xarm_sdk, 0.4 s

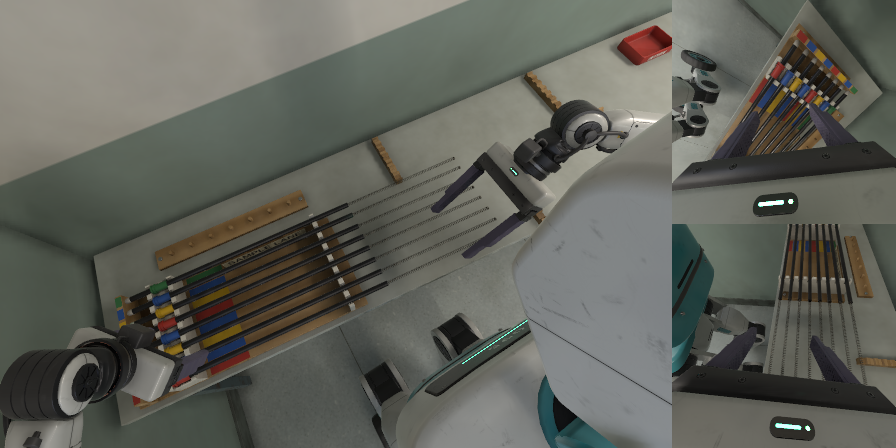R 327 -130 126, -1 71 -70, 98 -12 -13, 101. L 395 413 168, 20 -2 -98, 76 63 14, 93. Base. Camera 201 147 775, 37 -13 -92, -50 -86 -8
right.set_servo_cartesian([326.9, -130.3, 126.4, -169.2, -44.5, 75.7])
right.set_gripper_position(667)
left.set_servo_cartesian([394.5, 413.1, 168.5, 172.0, 8.1, 128.4])
left.set_gripper_position(620)
base.move(0.0, 0.0, 0.0)

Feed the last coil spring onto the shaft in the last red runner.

right.set_servo_cartesian([331.5, -243.7, 143.2, -174.8, -44.7, 79.7])
right.set_gripper_position(847)
left.set_servo_cartesian([394.4, 413.3, 168.4, 172.0, 8.1, 128.9])
left.set_gripper_position(850)
